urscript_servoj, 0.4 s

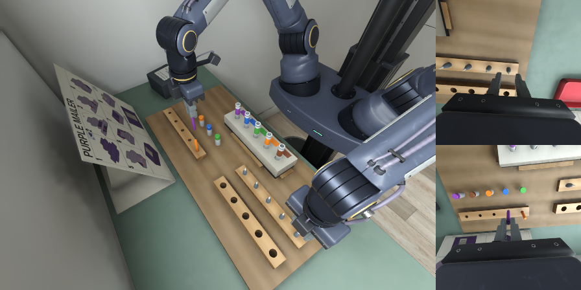R joints -11 37 -2 76 -19 71 20, 546 -175 164, 0 0 -100, 6 100 0, 8. L joints -1 35 -3 89 -22 58 7, 517 247 87, 0 0 -100, 6 100 0, 30. Torso joints 467. Camera 742 252 611, -33 -50 -80, -80 59 -4
servoj([-0.1966, 0.6377, -0.0424, 1.3270, -0.3378, 1.2467, 0.3406]) # right
rq_move(236) # right
servoj([-0.0151, 0.6137, -0.0566, 1.5447, -0.3796, 1.0043, 0.1138]) # left
rq_move(185) # left
set_torso([0.467])

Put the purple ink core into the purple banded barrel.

servoj([-0.3026, 0.3900, -0.0287, 1.6014, -0.3415, 1.2636, 0.4586]) # right
rq_move(255) # right
servoj([-0.0151, 0.6145, -0.0566, 1.5438, -0.3796, 1.0043, 0.1137]) # left
